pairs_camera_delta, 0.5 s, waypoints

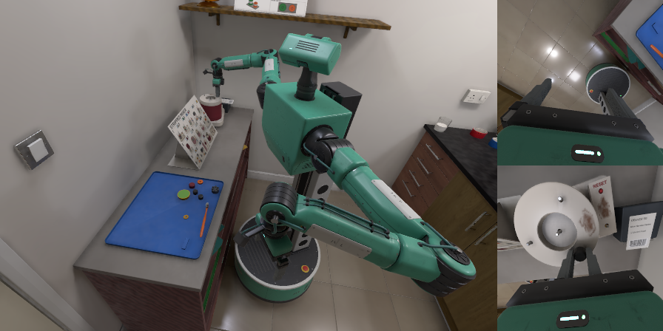R -221 -512 1702, -7 77 63, 11 -62 78, 24. L 52 242 638, -6 77 63, -36 -61 71, 110. Base. Camera 900, 7 -77 -63

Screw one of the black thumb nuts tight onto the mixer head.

R: position x=-1 y=+0 z=+0 rotation rx=+3.4 ry=-37.3 rz=-30.0 grip=+10 | L: position x=+0 y=+0 z=+0 rotation rx=+0.0 ry=+0.0 rz=+0.1 | base forward=+0 left=+0 turn_left=+0.0
